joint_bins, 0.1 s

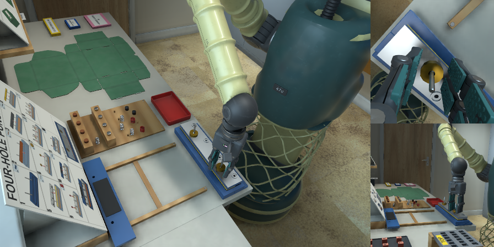R joints 132 12 50 110 -53 -56 55, 633 65 72, 0 -1 -100, 26 -97 1, 38. Torso joints 442. Base. Camera 1132 301 756, -55 -45 -70, -70 71 11

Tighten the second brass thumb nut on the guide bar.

123 132 134 128 122 123 90 87 129 128 128 128
